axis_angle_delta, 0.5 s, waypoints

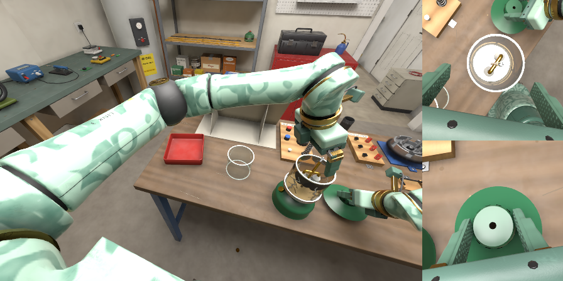R 544 -321 922, 57 11 -82, 20 -98 0, 55. L 477 -118 1131, 17 -32 -93, -87 -49 1, 110. Base. Head 21 45. Camera 119 29 1451, 66 26 -70, 37 -93 0

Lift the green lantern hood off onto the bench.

right position: -0.1 0.2 -2.2; rotation: 0.32 -0.93 0.15 0.2; gripper: 7.4
left position: 0.0 0.0 0.0
base: 0.0 0.0 0.0
